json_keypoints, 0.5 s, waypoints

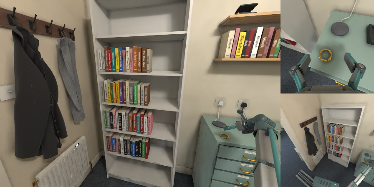R 918 -279 90, 72 25 -65, 33 -95 0, 96. Base. Camera 46 192 565, 94 22 -27, 23 -97 0
{"arm": {"points": [831.5, -309.2, 167.9, 899.0, -224.6, 90.2, 936.7, -334.2, 90.0]}, "base": [0.0, 0.0, 0.000]}

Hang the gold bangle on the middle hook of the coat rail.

{"arm": {"points": [856.0, -289.3, 93.3, 926.6, -210.3, 16.1, 959.7, -310.8, 15.9]}}
